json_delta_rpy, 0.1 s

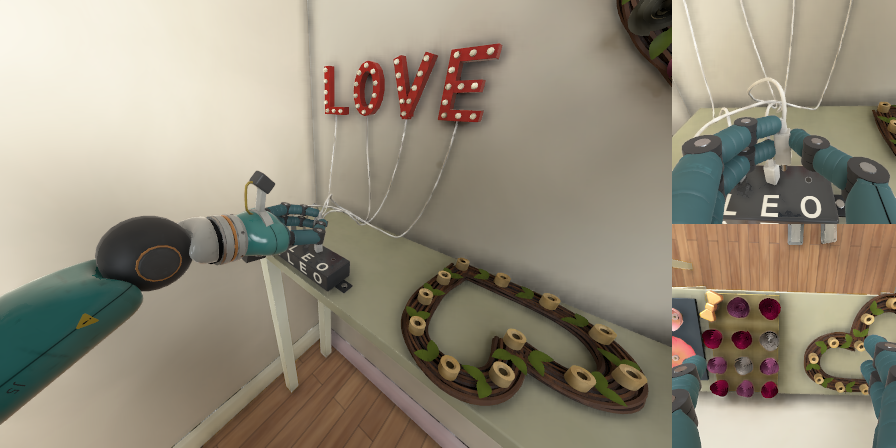R 396 -190 243, 0 0 -100, 0 100 0, 126, tips 0 -75 146, 12 74 147, -12 74 147. L 430 305 121, 97 -2 -25, -5 -99 -10, 6, tips 0 11 144, 12 -10 145, -12 -12 146. Base. Head 39 29. Camera 179 57 310, 68 55 -48, 63 -78 0

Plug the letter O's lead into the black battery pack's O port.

{"left": {"position": {"x": 1.7, "y": -6.3, "z": -8.7}, "rotation": {"roll": -0.4, "pitch": -3.6, "yaw": 0.5}, "grip": 0.00}}
